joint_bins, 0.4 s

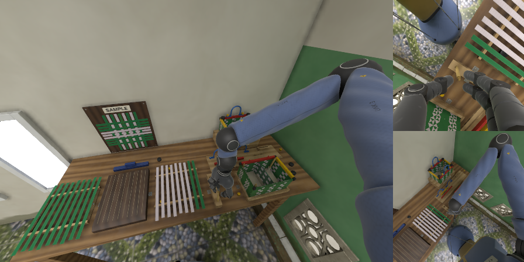R joints 101 28 -122 137 -65 -12 149, 472 -111 138, 0 0 -100, 71 70 0, 20, tips 0 -22 177, 15 20 178, -15 21 178. Torso joints 801. Base. Camera 142 -3 826, 76 3 -65, 4 -100 0

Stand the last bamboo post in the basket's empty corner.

128 128 128 128 128 128 128 15 128 133 128 128 124 128 128 124 128 128 128 128 128
